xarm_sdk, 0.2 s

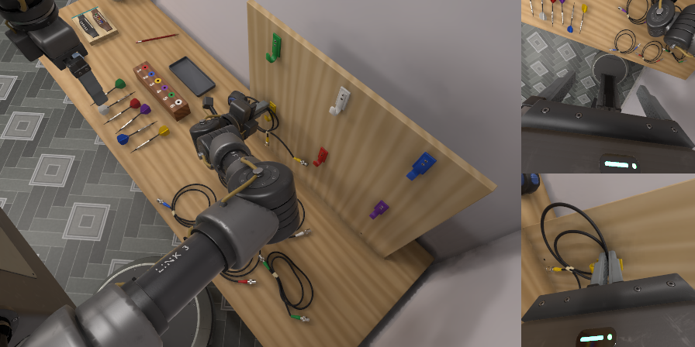R 707 -10 230, 94 4 -34, 34 2 94, 5. L 371 111 515, 0 0 -100, 0 -100 0, 110. Base. Camera 295 -382 941, 33 30 -90, 68 -73 1
right.set_servo_cartesian([706.9, -10.3, 230.1, 109.9, 0.2, 92.5])
right.set_gripper_position(36)
left.set_servo_cartesian([371.0, 111.0, 515.4, -180.0, 0.0, 0.0])
left.set_gripper_position(850)
base.move(0.0, 0.0, 0.0)

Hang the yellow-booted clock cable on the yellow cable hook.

right.set_servo_cartesian([706.1, -9.2, 215.9, 109.9, 0.3, 92.5])
right.set_gripper_position(37)
left.set_servo_cartesian([371.2, 111.1, 515.6, -180.0, 0.0, 0.0])
